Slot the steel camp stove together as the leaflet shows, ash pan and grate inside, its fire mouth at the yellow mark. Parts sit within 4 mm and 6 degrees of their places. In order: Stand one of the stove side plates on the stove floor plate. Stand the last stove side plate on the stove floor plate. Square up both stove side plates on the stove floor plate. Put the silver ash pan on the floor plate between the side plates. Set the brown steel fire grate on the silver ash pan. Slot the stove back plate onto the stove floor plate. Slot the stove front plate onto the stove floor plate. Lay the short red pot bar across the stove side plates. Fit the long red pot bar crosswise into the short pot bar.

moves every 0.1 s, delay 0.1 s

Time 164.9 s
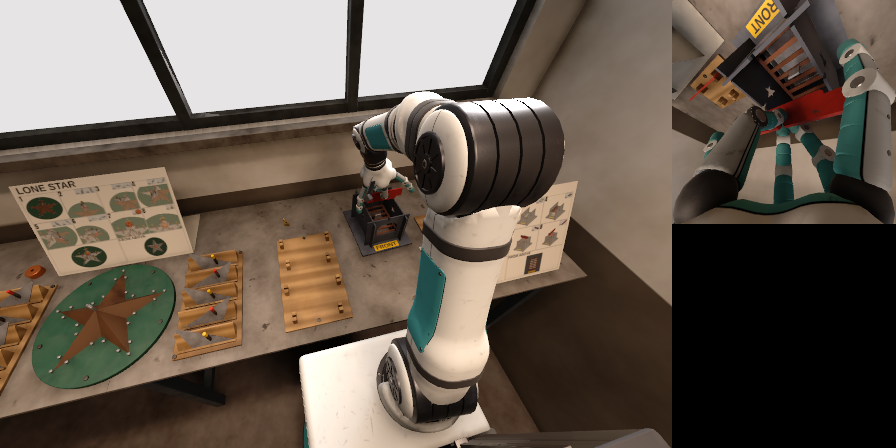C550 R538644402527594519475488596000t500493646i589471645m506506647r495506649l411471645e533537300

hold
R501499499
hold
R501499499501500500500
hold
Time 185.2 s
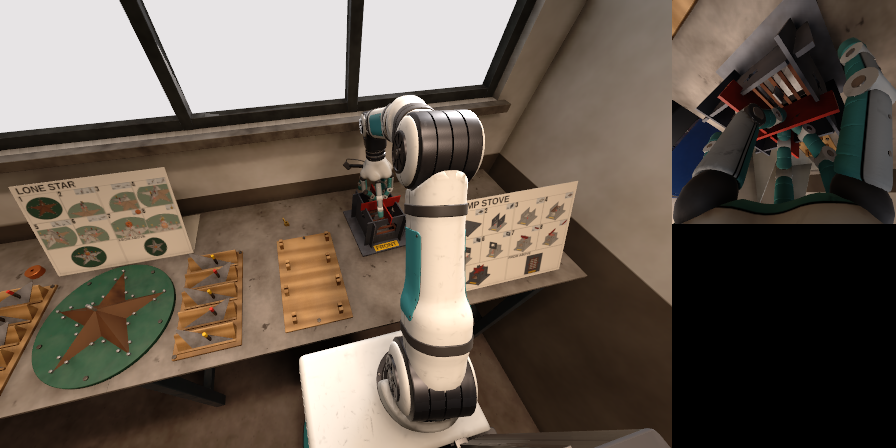C550 R537652407514597483596491528009t500489645i591470644m508511647r492511647l409471644e533551324

Rt500494501i516495489l485495490
Ri511496491l488496491
Ri508497493l490496492
R500494499r498501500
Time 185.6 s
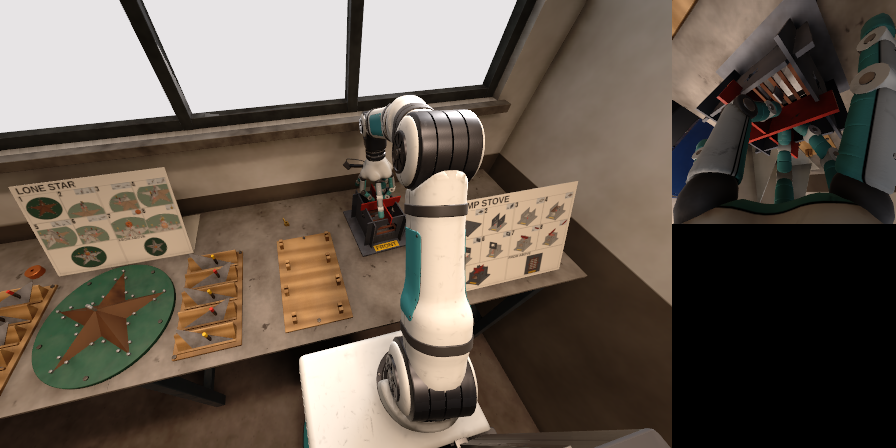C550 R537652407514597483596491528021t500481646i609465633m511515647r490515646l392465633e533551324

R500486500i503499498l497499497
R500477499502499500500t500496500m502503500r497503500
R501471494503499501500t500493500m504506500r496506500l499500499
R503468484506499501500t500490500m506508500r494508500
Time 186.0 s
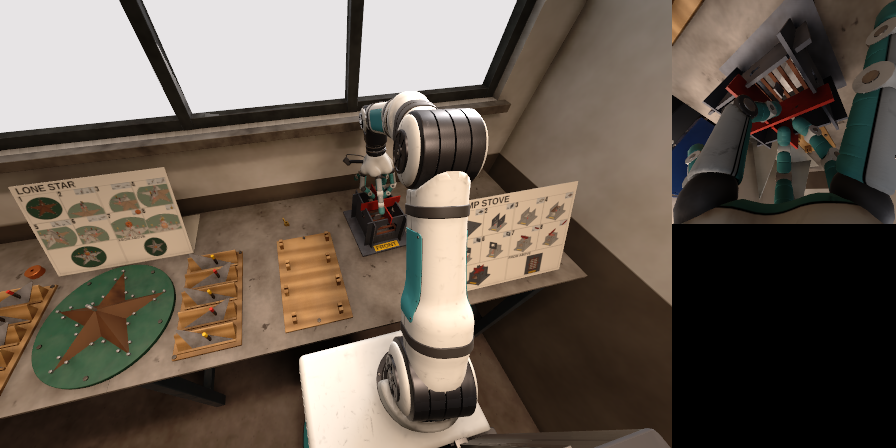C550 R537645407514598485595491529025t500479646i612463630m512516647r488517646l388464630e534548319

R507468474511499502500t500489500i501500499m507510500r494509500
R509469466514499503500t500489500m507510500r493509500
R509474464516498503500t500489500m507510500r493510500
R509478464516498503500t500489500i502499498m506509500r493509500
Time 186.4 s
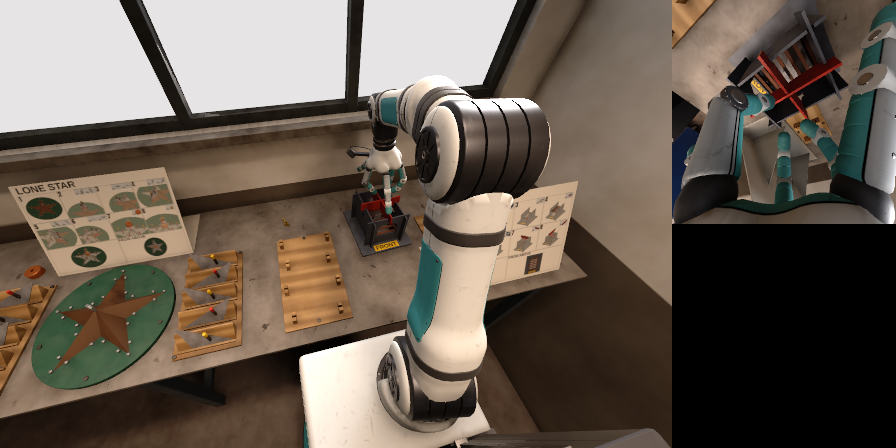C550 R539631396511599503595488529051t500466646i611464631m520527646r481527646l388464629e536535293

R511480461514498503500
R511483460512499502500
R508488468508499501500i501500499m501502500
R505493480503500501500
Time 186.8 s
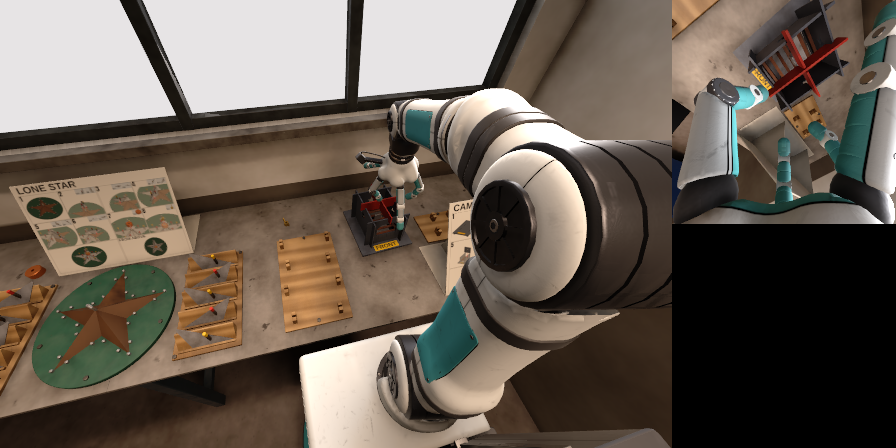C550 R543624380508597524595485528069t500457646i613463629m525534647r475534646l388463629e536532266

R503498492
hold
R501500500
hold
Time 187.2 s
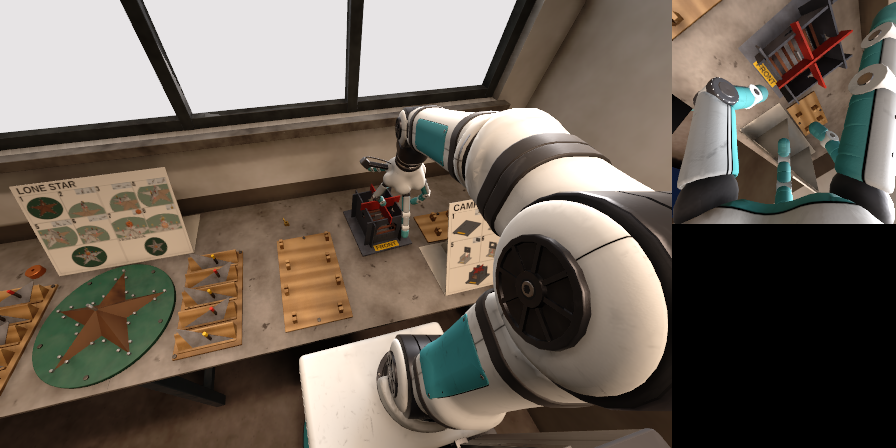C550 R543623376507596525595485528070t500457646i611464631m525535647r475535646l388463629e536532263

hold
hold
R502500500
hold
hold
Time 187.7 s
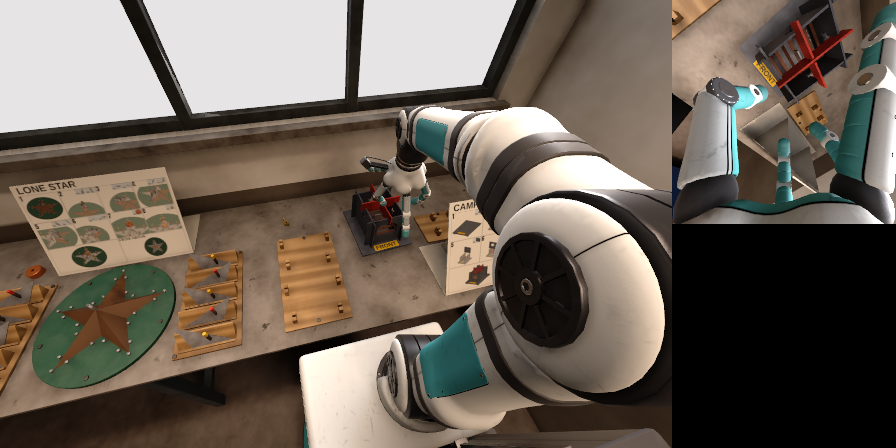C550 R544623376507597525595485528070t500457646i611464631m525535647r475535646l388464629e536532263

Ri502499498
hold
hold
hold
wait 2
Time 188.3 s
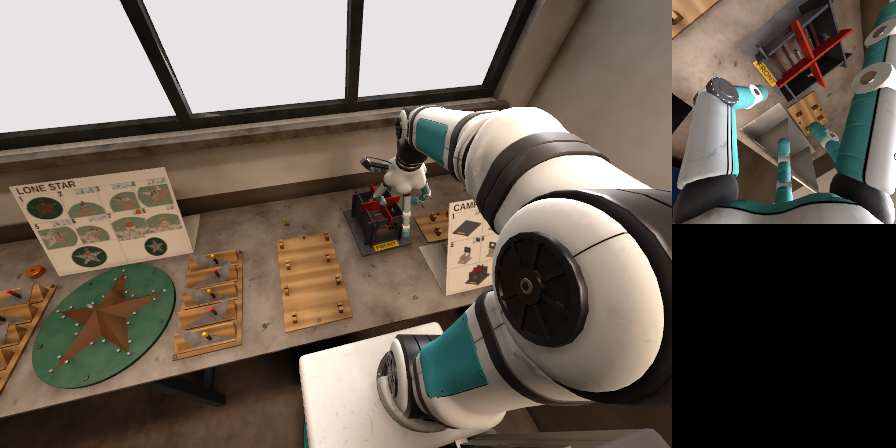C550 R544623376507597525595485528070t500457646i613463629m525535647r475535646l388463629e536532264

hold
hold
hold
hold
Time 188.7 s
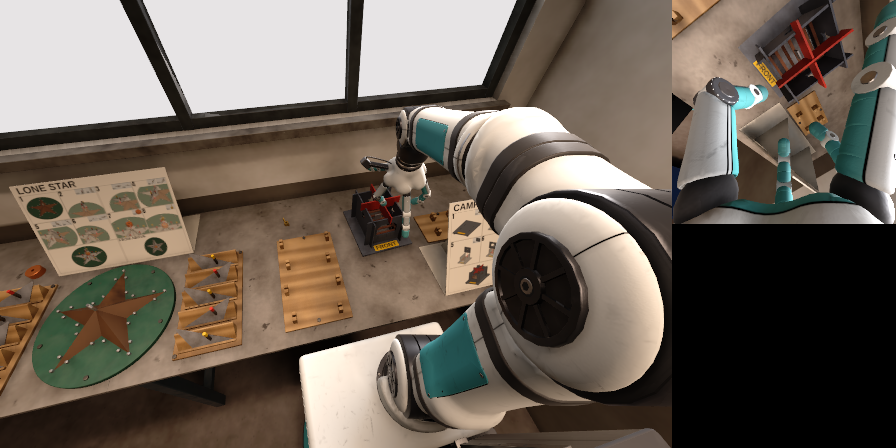C550 R544623376507597525595485528070t500457646i613463629m525535647r475535646l388464629e536532264

hold
hold
hold
hold
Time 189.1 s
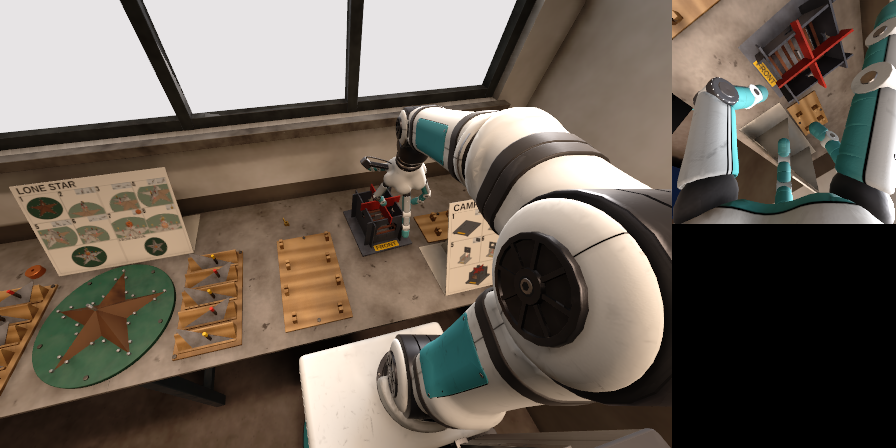C550 R544623376507597525595485528070t500457646i613463629m525535647r475535646l388463629e536532264

done
